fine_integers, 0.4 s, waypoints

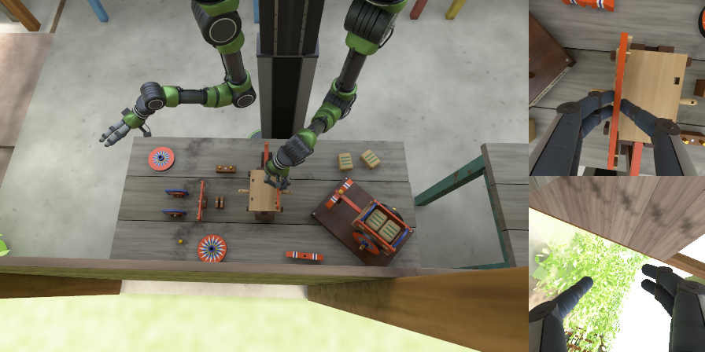R 323 -645 326, 72 -69 -12, 38 25 89, 66, tips 0 -42 145, 12 41 147, -12 41 147. L 430 -31 178, 24 7 -97, 0 -100 -7, 2, tips 0 10 144, 12 -9 146, -12 -9 146. Base. Camera 811 -57 1302, -35 -2 -94, -2 100 -2
32341,-64506,32612,13620,10057,2602,6585,0,-4175,14540,1152,4144,14653,-1151,4096,14663,43020,-3091,17802,-30508,66,-3731,194,0,985,14418,1151,-916,14574,-1152,-923,14583,0,0,0

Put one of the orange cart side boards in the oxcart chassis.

32333,-64499,32622,13617,10056,2602,6581,0,-4215,14542,1152,4209,14648,-1151,4127,14662,43038,-3071,17236,-30539,179,-3786,0,0,-942,13398,1152,958,13594,-1151,865,13687,70,40,-7
